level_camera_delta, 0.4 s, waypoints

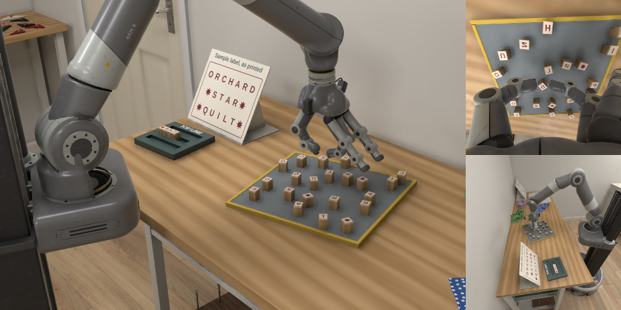R 174 665 1357, 2 100 -2, 76 -3 -65, 20, tips 0 -23 158, 30 125 157, 0 20 160, -30 124 158. Base. Camera 748, -2 44 90, 100 5 0

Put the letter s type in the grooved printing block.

R553513475499520499499t500500500i500500501m500500500r500500500 B500500500
